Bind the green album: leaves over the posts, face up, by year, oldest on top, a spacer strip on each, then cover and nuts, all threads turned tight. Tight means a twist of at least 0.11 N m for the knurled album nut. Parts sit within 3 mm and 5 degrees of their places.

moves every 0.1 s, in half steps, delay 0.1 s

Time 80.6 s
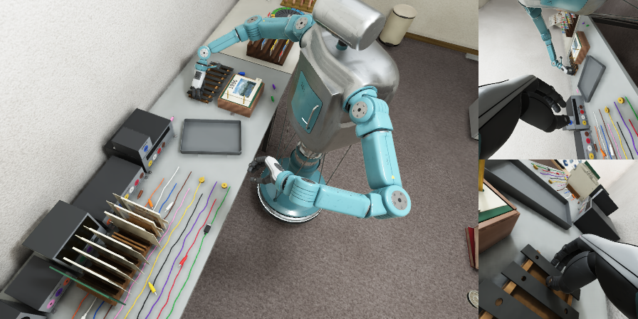C556 R460772531500600500461500408020t515529624i524565625m506564625e530697572 L522703367432573512504520402015t515468624i524438626m507438626e621688336

Rt500504499m500498499
Rt501509498i499498499m500497498
Rt501512497i499497499m500496498
hold
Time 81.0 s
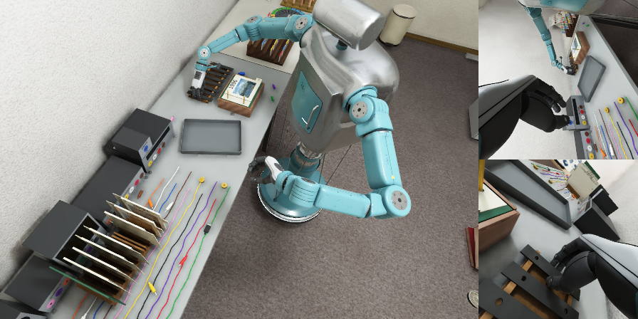C556 R460772531500600500461500408019t515529624i524563626m507563625e530697572 L522703367432573512504520402015t515468624i524438626m507438626e621688336

Rt501511497i500494498m499494498
hold
hold
R501490502i499495499
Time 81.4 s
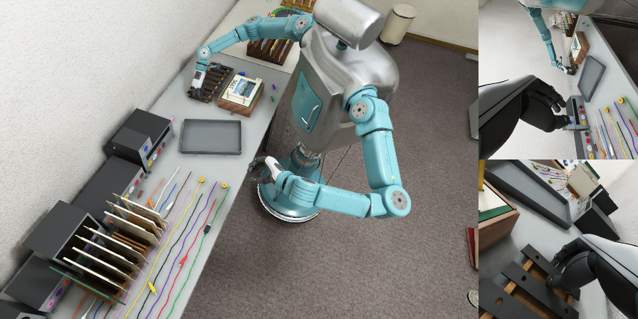C556 R460772531500600500461500408017t515531624i524563625m506563625e530697572 L522703367432573512504520402015t515468624i524438626m507438626e621688336

R506476506500498500500
R514460517500492500500
R522448529500486500500
R535440547500480500500
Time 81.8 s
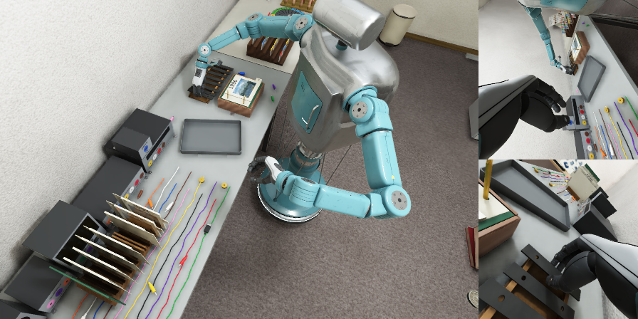C556 R462768533500600500463500407017t516530624i524563626m506563625e531694575 L522703367432573512504520402015t515468624i524438626m507438626e621688336

R546438559500474500500
R553440569500470500500
R557442572499468498500
R558442573499468498500
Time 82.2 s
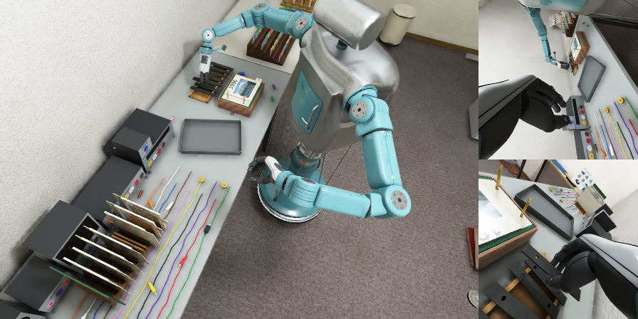C556 R471755545499600500480500402017t516530624i524563626m506563625e538685584 L522703367432573512504520402015t515468624i524438626m507438626e621688336

R558444573499468498500
R552450567500470500500
R542458557500474500500
R531470540501482497500
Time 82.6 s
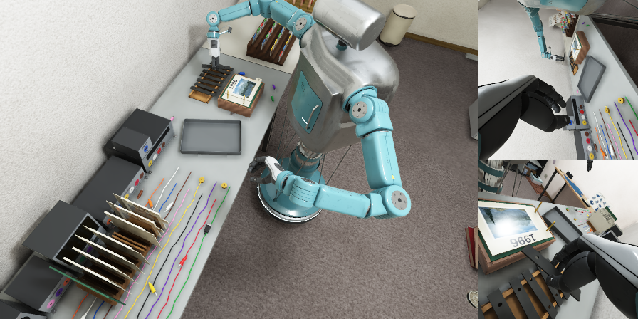C556 R483743560499600500503500400017t516530624i524563626m506563625e546676591 L522703367432573512504520402015t515468624i524438626m507438626e621688336

R521482525501488497500
R509492513
Rt500510497m500495498
hold
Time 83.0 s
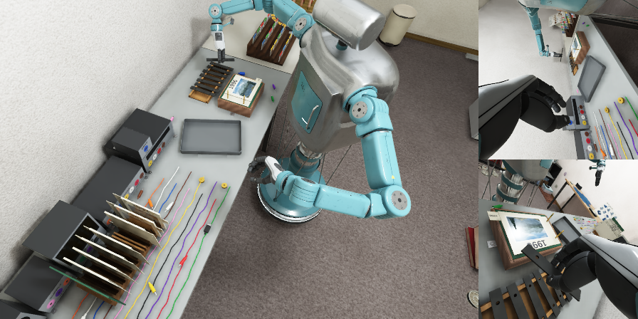C556 R487738566500600500513500401017t516530624i524563626m506563625e548672592 L522703367432573512504520402015t515468624i524438626m507438626e621688336

hold
B501502498
B504508494
B508516489
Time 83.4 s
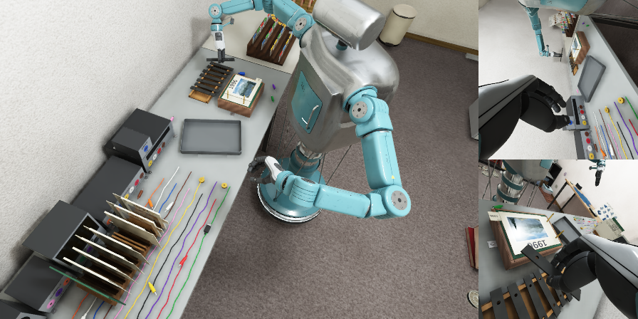C556 R488739566500600500512500401017t515530624i524563625m506563625e548673592 L521703367432573512504520402015t515468624i524438626m507438626e620688336

B512524483
B516531477
B519538472
B522544468
